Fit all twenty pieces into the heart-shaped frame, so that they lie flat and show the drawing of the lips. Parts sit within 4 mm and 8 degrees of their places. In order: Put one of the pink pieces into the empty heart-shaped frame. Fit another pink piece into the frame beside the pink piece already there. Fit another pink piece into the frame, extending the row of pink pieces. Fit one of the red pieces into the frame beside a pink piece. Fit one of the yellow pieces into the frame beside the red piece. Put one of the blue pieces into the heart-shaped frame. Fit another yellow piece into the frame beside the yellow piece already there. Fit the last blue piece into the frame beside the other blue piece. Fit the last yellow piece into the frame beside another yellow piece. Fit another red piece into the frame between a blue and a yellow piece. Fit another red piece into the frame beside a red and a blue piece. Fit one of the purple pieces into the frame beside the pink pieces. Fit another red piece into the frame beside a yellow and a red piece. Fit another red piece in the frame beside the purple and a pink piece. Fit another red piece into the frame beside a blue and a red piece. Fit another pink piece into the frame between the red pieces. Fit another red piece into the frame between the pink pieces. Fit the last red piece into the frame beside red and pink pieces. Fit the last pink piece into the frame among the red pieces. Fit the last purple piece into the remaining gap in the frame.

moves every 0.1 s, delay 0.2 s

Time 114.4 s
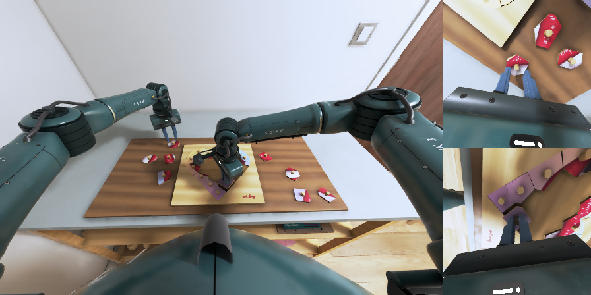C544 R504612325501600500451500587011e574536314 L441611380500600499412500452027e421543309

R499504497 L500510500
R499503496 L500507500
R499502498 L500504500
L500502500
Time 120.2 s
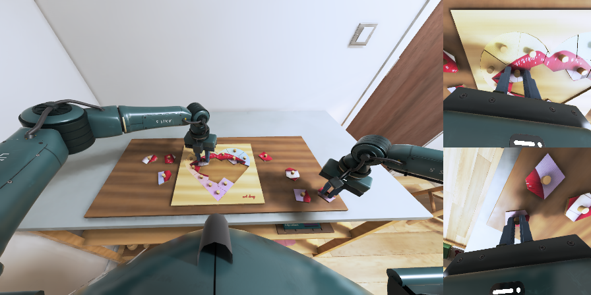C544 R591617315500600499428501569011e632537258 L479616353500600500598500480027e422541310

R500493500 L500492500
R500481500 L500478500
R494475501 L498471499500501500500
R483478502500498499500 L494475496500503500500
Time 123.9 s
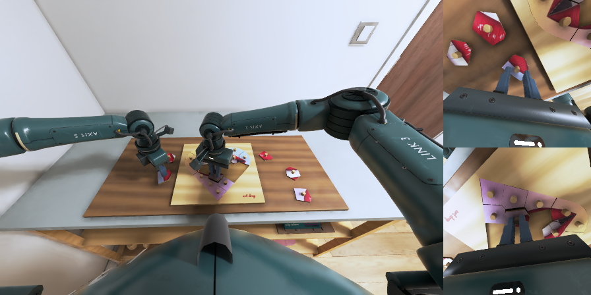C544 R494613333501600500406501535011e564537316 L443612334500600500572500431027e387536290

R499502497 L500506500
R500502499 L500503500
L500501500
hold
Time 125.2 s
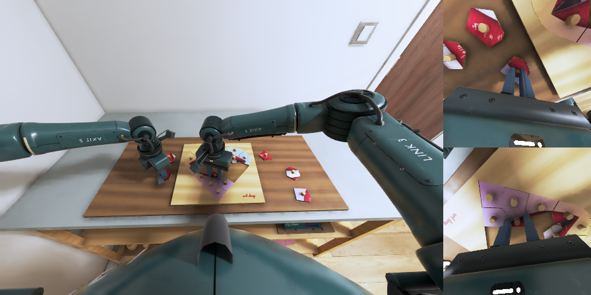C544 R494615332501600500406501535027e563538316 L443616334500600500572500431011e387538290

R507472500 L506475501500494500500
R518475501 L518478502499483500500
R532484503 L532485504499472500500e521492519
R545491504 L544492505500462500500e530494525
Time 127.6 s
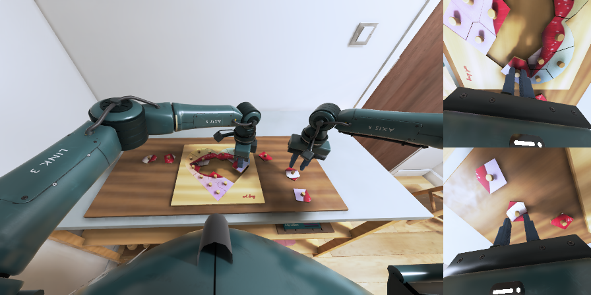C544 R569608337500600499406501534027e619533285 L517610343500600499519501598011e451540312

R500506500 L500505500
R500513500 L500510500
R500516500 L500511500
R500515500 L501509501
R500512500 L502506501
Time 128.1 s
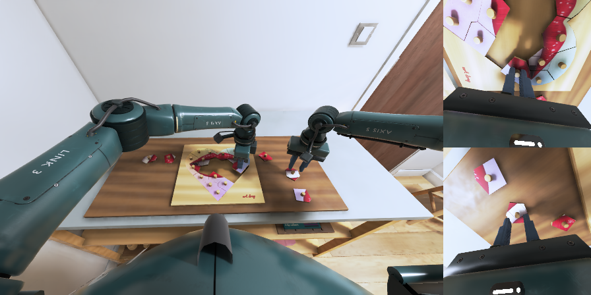C544 R569611337500600500406500534027e618534285 L517612343500600499519501598011e451541312

R500509500 L503503501
R500505500 L502502501
R500503500 L501502500
hold
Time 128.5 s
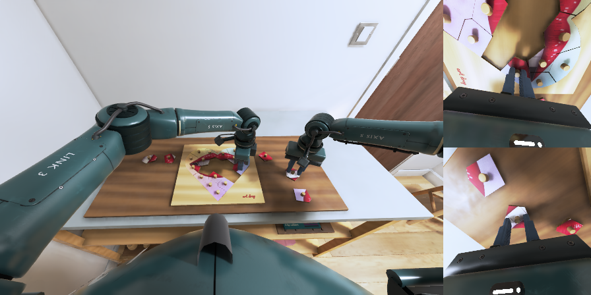C544 R569616337500600499406501534027e618536286 L518615344500600499519501598011e452543311

hold
hold
R500500500499499500473 L500500500500500500516
hold
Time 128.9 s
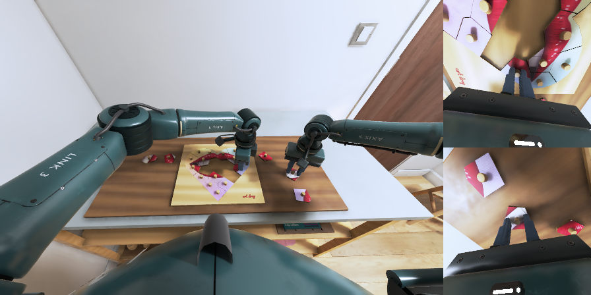C544 R569617337500600500406500534027e618536286 L518616344500600499519501598011e452543311

R500500500500500500500
R500500500
hold
hold
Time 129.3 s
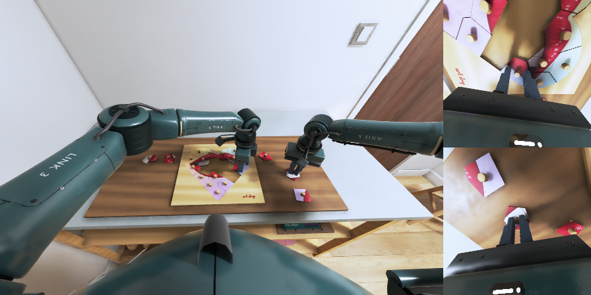C544 R569617337500600499406501534011e617536286 L518616344500600499519501598027e452543311

R500493500 L500492500
R500481500 L500478500
R493475501 L493471501500503500500
R481479502500501500500 L482476503500507500500
R468485505e483490519 L468484506500511500500
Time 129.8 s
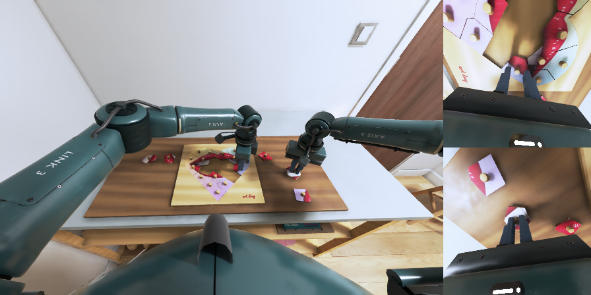C544 R569613337500600499406501534011e618535285 L518611343500600499519501598027e452541312

R455491508500502500500e474493528 L455491509500515500500
R445496509500503500500e466497533 L446495510500518500500
R439499509 L441498512500518500500
R437500510500502500500 L438501512500518501500
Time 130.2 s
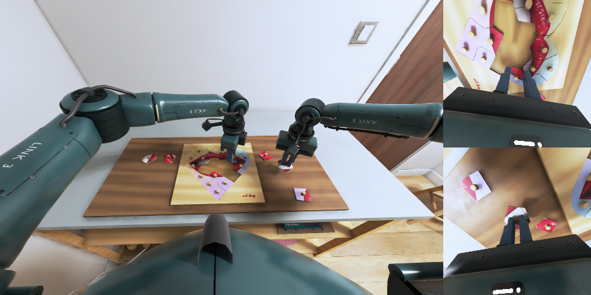C544 R556605339501600499406501535011e611531293 L505603346500600500535500594027e439536312

R436500510 L436500512500519501500
R436500510501502501500 L437500511500519500500
R436500510501503501500 L437500512499518500500
R439500509 L440501511499518500500
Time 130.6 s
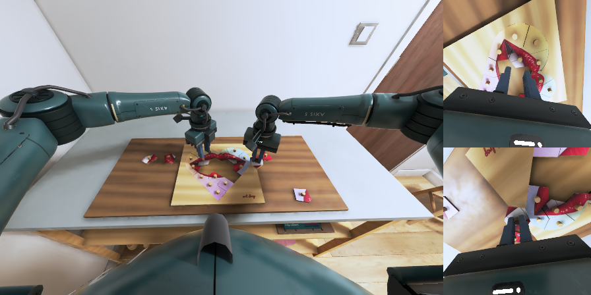C544 R530606344501600499408502538011e592532307 L478603351500600500559500581027e418535309

R446501508500502500500 L446501510500518500500
R457502507e457503507 L457502508500517501500
R469503505501502500500e469501503 L469503506500515501500
R480505503 L480505504500511501500
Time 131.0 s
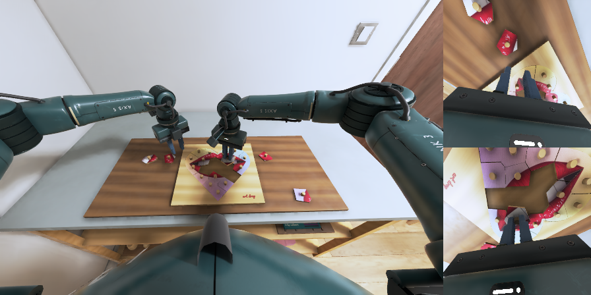C544 R503606348501600499409501542011e568535315 L452603355501600499579500562027e402535301

R489506502 L489507502500505500500
R496506501 L496507501500502500500
R499505501 L499507501
R500504500 L501506500
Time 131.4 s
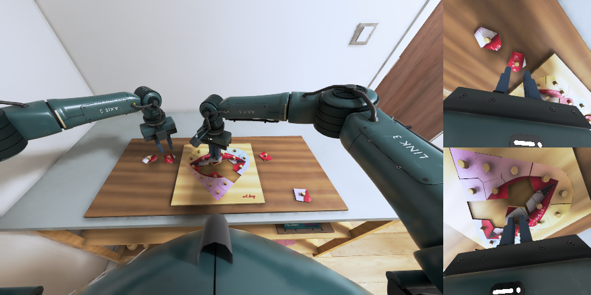C544 R493608349501600500410501543011e558536316 L442605357500600499588500548027e398537299

R500504500 L501504500
L500502500
L500501500
hold
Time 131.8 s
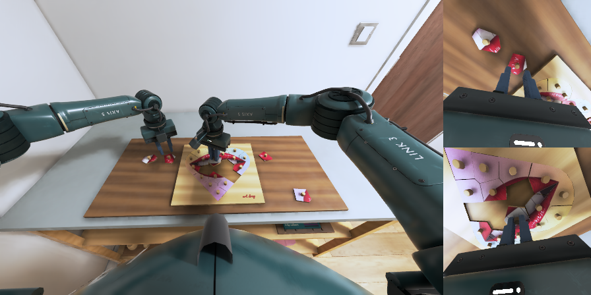C544 R493610349501600500410501543011e557537316 L442608357500600499588500548027e398538299

hold
R501506500 L500507500
R501511500499500501500 L501513500
R501511500 L501516500
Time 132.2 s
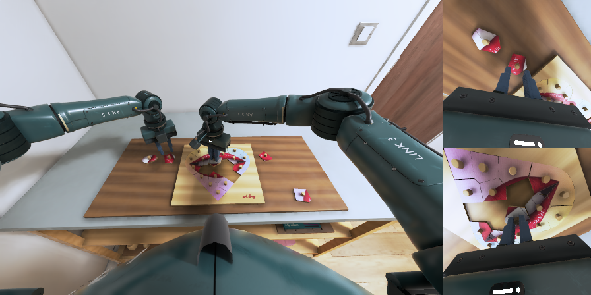C544 R493610349501600500410501543011e557537316 L442608357500600499588500548027e398538299

R501508501 L500515500
R500505502 L499512500501500500500
R499504502 L500509500
R499502502 L500506500
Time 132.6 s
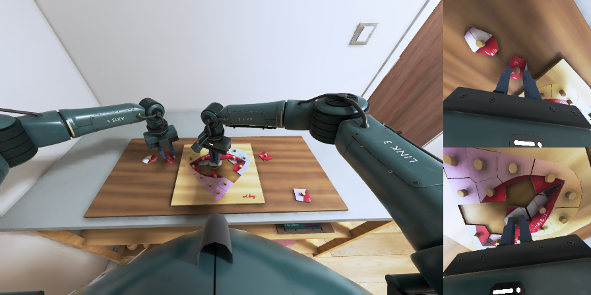C544 R494614350500600499410501543011e557540316 L442615357500600499588500548027e399541299

R499502501 L500503500
hold
hold
hold
R500501500500500500516 L500500501500500500473
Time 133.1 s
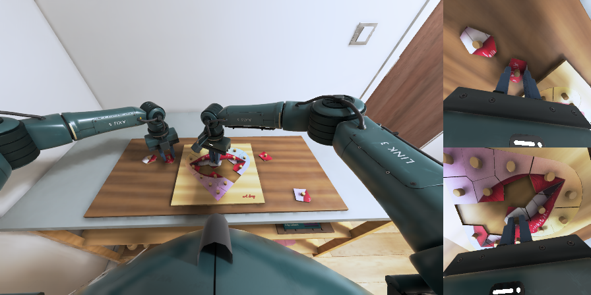C544 R493615350500600499410501543011e556540316 L442617357500600500588500548027e399542299

hold
L500500500
hold
hold
hold
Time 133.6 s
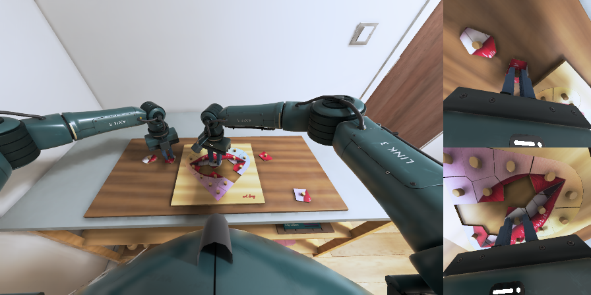C544 R493615350501600499410501543027e556541316 L442617357500600500588500548011e399542299

R499492500 L500493500
R500478500 L500481500e499488501
R506472501 L504475498500497500500
R516475502 L511478495500491500500
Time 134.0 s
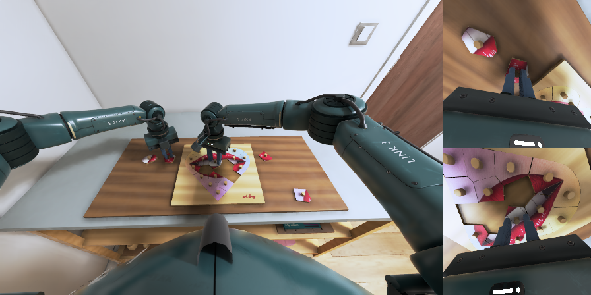C544 R493613350500600499410501543027e557540316 L442615357500600500588500548011e399541299

R528483505500499500500 L522485492499486500500
R540491507500497500500e534491496 L530492488499481500500
R549496509500497500500e538492494 L536496486500479500500
R554499510500497500500 L540499484500478500500
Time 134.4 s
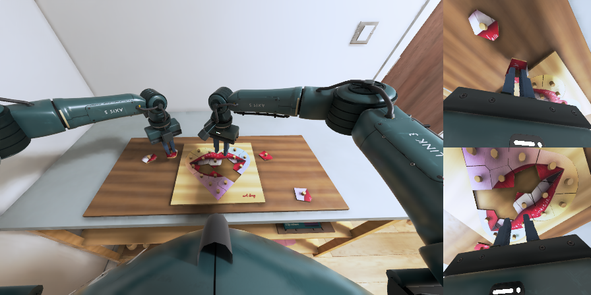C544 R502603352500600500409500542027e564534316 L449605355500600500579500561011e400535300

R555501509 L542501484500477500500
R555500510500498499500 L542500484500477499500
R553500509500497499500 L540500484500477499500
R547501508500497500500 L536501486500477500500
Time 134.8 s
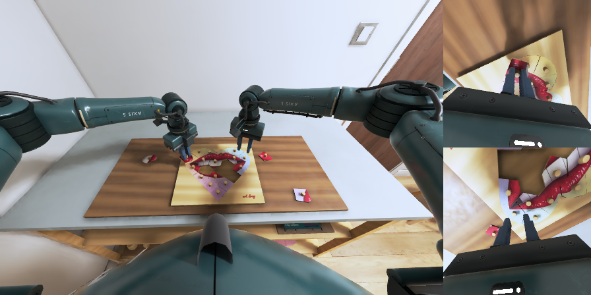C544 R525603356500600500408500539027e581533312 L466606348500600500555500584011e407535304

R539503507500498500500 L529502488500479500500
R528504505500498500500 L521503492500483500500
R518505503 L513505495500488499500
R509506502 L507506498500493499500
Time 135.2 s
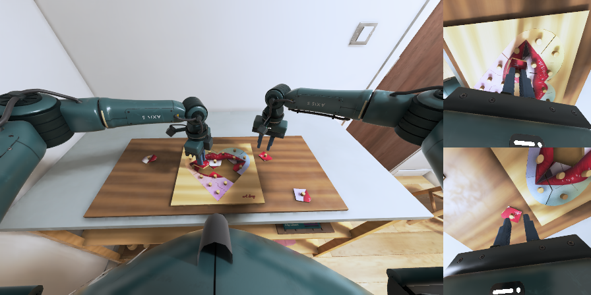C544 R545604359500600500406500534027e595534306 L482607342500600500523500597011e417536308

R504507501 L503506499500497500500
R501506501 L500505500
R500505500 L500505500
R500504500 L500504500
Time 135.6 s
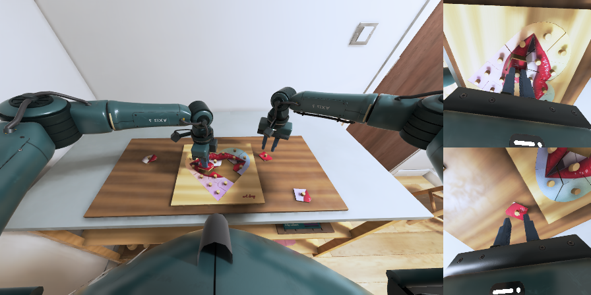C544 R548606360500600500406500534027e596535305 L484609341500600500517500599011e418537309

R500503500
hold
hold
hold
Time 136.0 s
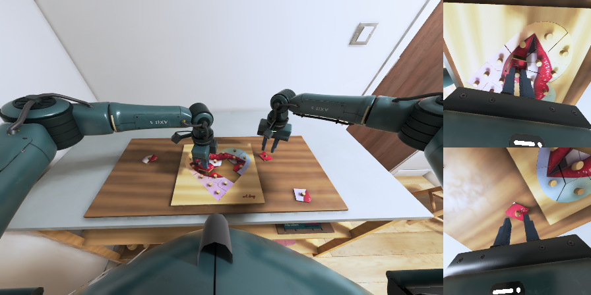C544 R548608360500600500406500534027e596535305 L484610341500600500517500599011e419538309

R499509500500499499500 L499506500
R499518500 L499511499
R499520500 L499511499499500500500
R500515500 L500508500
R500510500 L500506500
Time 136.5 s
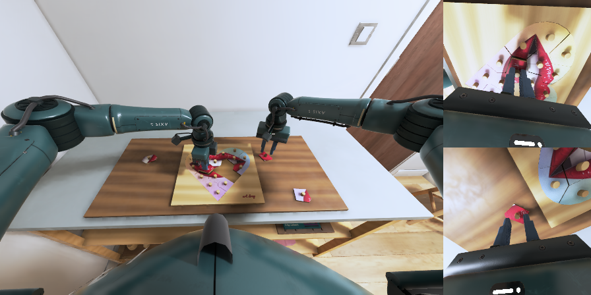C544 R547613360501600499406501533027e595538306 L483613341500600500517500599011e419539309

R500506500 L500505500
hold
hold
hold
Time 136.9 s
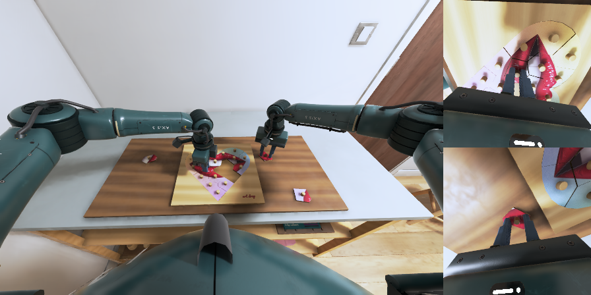C544 R547617360501600500406501533027e594540306 L483615341500600499517501599011e419540309

R500500500499500500473 L500500500500500500516
hold
R500500500500500500500
hold
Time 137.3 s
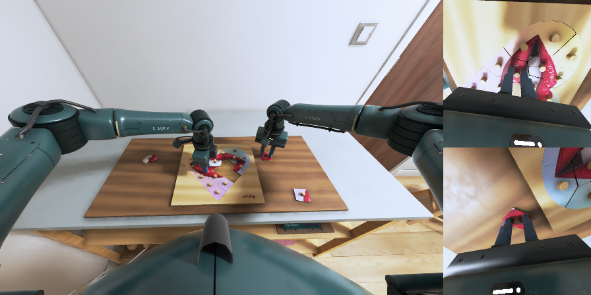C544 R547617360501600499406501533019e594540306 L483615341500600499517501599020e419540309

hold
hold
R500493500e501493500 L500493500e500501500
R500481500 L500479500e496490499
R497475499500506500500 L495471501500499500500e493483499
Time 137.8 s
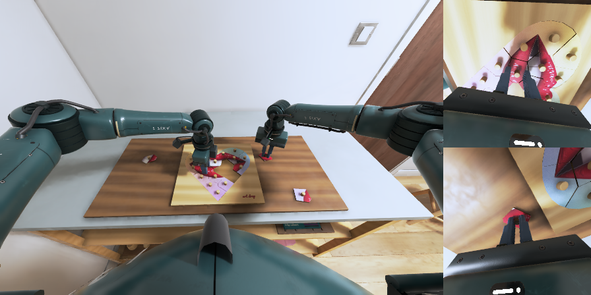C544 R547616360501600499406501533010e594539306 L483615341500600499517501599027e419541309

R492478496500517500500e502494500 L489474502500497500500e489484497
R486485494500528500500e497492501 L481483504500494500500e493493499
R480492491500537501500e493492504 L473491507500492500500e480495492
R474496489500542501500e490494505 L466496508500491500500e476497490
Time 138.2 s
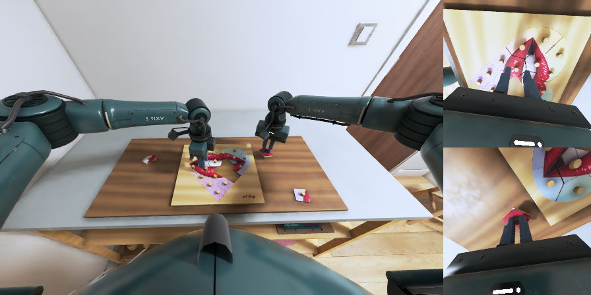C544 R545608359501600499413501549010e594535306 L480606342500600499514501599027e415536308

R471498488500544501500 L463498509500491500500e475498488
R471500488500545500500 L463499510500491500500e477498488
R471501488500544500500 L463500510500491500500
R471500488500544501500 L461500510500491500500
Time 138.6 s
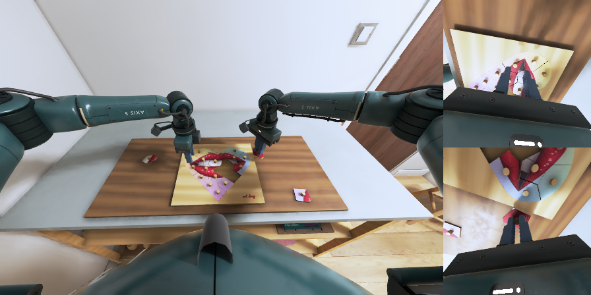C544 R536605355500600500451500587010e591533308 L468603345500600499502501600027e407534304

R472500488500544501500 L462501509500492500500
R471500488500545500500 L462500510500492500500
R471500488500545500500 L462500510500491501500
R471500488500545500500e480495506 L461500510500491501500
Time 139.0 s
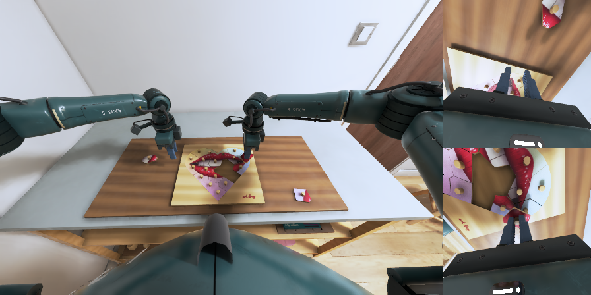C544 R522606349500600500522500598010e583532311 L449603350500600499487501599027e396534297

R471499488499544500500 L462500510500491500500
R472500488499544500500 L464501509500491500500
R475501489500545500500 L468501508500491500500
R481502492500542500500 L474502506500492500500
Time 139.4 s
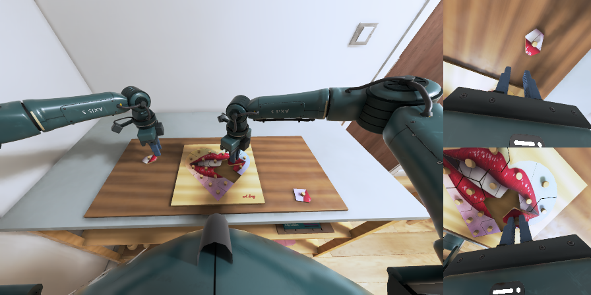C544 R509606344501600500577500563010e573531314 L432603354500600499474501597027e390535293

R486503494499535500500 L481504505500493500500
R491505496499525500500 L488506504500495500500
R495506498500514500500 L494507502
R498506499500506500500 L498506500501499501500
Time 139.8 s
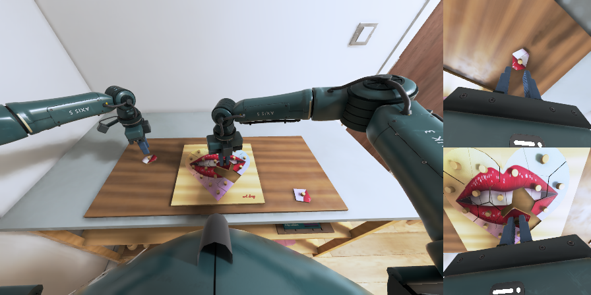C544 R502607340501600499599499516010e569531315 L423604356500600499464501593027e389535291

R500505499 L500506500
R500504500 L500506500500500500500
R500504500 L500505500
hold
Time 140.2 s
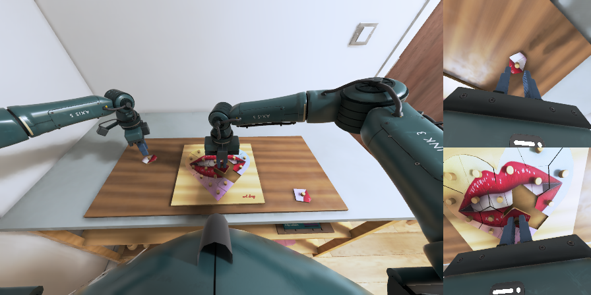C544 R500609340501600499600499503010e567532315 L421607356500600500462500592027e388537291

R500501500 L500501500
hold
hold
hold
R500505500501500500500 L500506500
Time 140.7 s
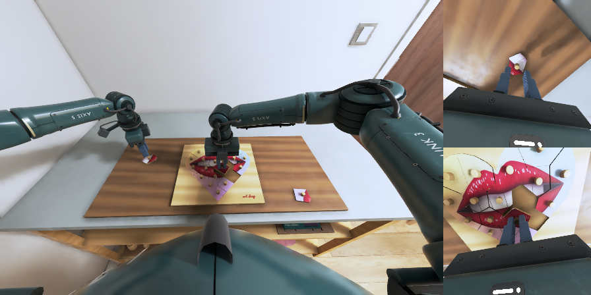C544 R500610340501600499600499503010e567533315 L421608356500600499462501592027e389537291

R501510501 L500513500
R500511501 L500516500
R500508501 L501515501
R498505500 L500512500
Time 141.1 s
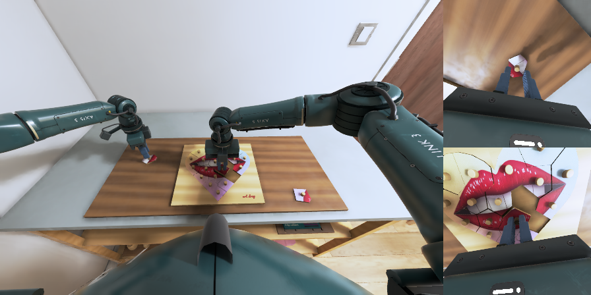C544 R501613340501600500600499503010e567534315 L421612356500600499462501592027e389538291

R496504499 L500509500
L500506500
R499502499
L500501500
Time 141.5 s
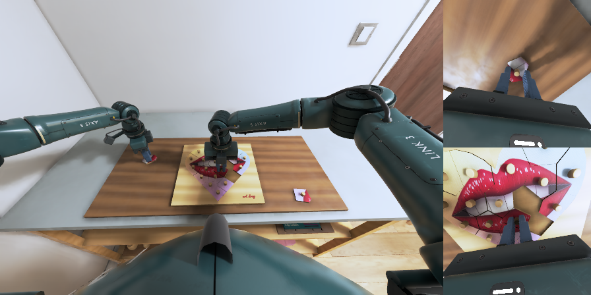C544 R499615340501600500600499503010e565536315 L421617357500600499462501592027e390541292

hold
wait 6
R501501500500500500516 L500500500500500500473
hold
hold
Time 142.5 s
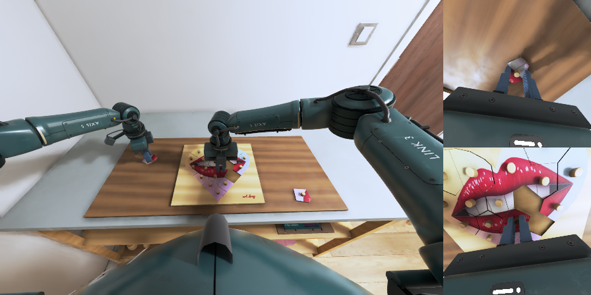C544 R499615340501600500600499503010e565536315 L421617357500600499462501592027e390541292

hold
hold
hold
R499492500 L500493500
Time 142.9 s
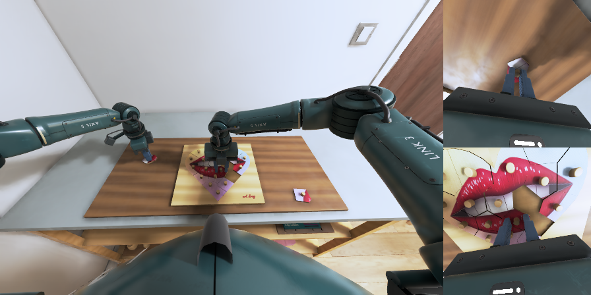C544 R500616340501600500600499503026e566536315 L421617357500600499462501592011e390541292

R500478500 L500481500
R505471498e508481498 L506474499500503500500
R514476495e517482496 L516478498500508500500e502487504
R526484491e526486494 L530485497500514500500
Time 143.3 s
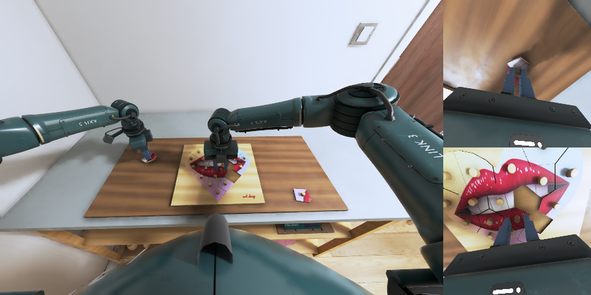C544 R500610340501600500600499503026e567531315 L421612357500600500462500593011e389539292

R536490487500499500500 L542491495500518500500
R543496484 L551496494500520500500
R548499483499499500500 L557499494500521500500
R550500483 L559500494500521500500
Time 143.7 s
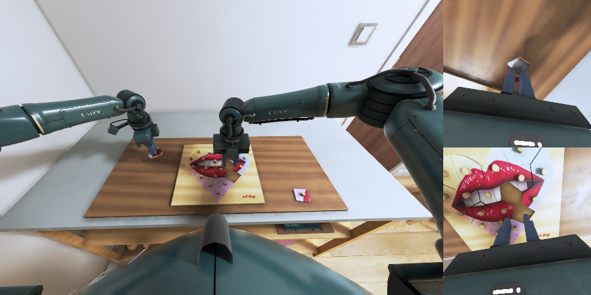C544 R512603335501600500600499504026e582526311 L436606355500600500483500599011e395536296

R551500482 L560500493500522500500
R550500482500499500500 L559500493500522500500
R549500482e541500468 L558500494500521500500
R550501482e541499463 L559500494500521499500
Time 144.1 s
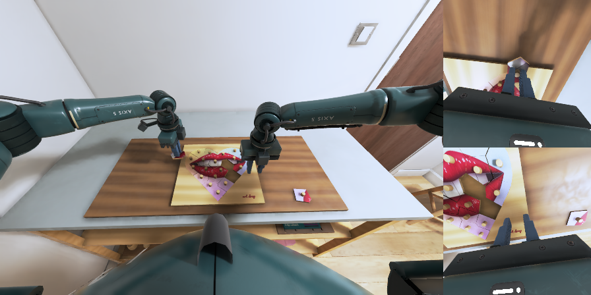C544 R533603327500600500600500505026e603526300 L461606352500600500516500599011e408536305

R551500483500499499500 L560500493500521499500
R547500483 L556501494500521500500
R542501485 L550501495500521500500
R535503488 L541502496500520499500
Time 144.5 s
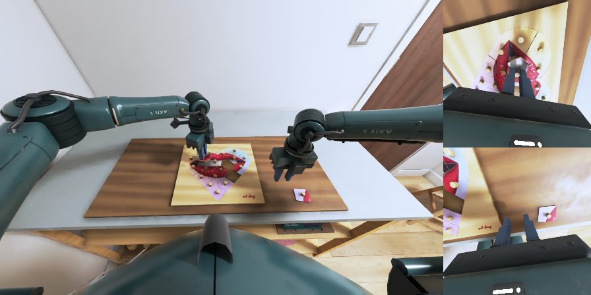C544 R555603320500600500600500506026e620527283 L487606350500600499546501589011e427538311

R526504491499499500500 L530503497500516499500
R516505494 L518504498500511500500
R508506497 L509505499500506500500
R503506499 L504506499501503500500
